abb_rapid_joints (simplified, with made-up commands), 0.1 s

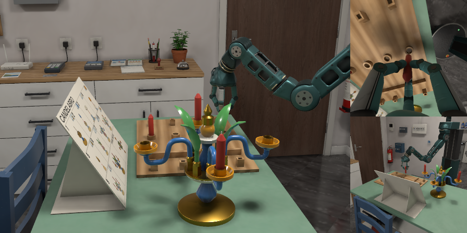R joints 6 35 94 -12 -91 -165, 588 -75 118, -1 0 -100, -91 42 1, 13, tips 0 -14 152, 10 6 152, -15 9 152. Torso joints 716. Base. Camera 276 1297 571, 32 -89 -32, -94 -34 -1
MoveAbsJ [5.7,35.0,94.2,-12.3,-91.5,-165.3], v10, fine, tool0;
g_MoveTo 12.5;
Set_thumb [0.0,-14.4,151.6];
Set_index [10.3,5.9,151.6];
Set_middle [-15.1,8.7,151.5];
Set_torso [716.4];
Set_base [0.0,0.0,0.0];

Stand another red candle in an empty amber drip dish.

MoveAbsJ [2.5,41.5,91.0,-13.4,-98.2,-164.9], v300, fine, tool0;
g_MoveTo 0.0;
Set_thumb [0.0,2.0,143.2];
Set_index [-11.0,-5.7,137.2];
Set_middle [5.5,-3.0,139.0];
Set_base [-0.2,0.0,0.0];
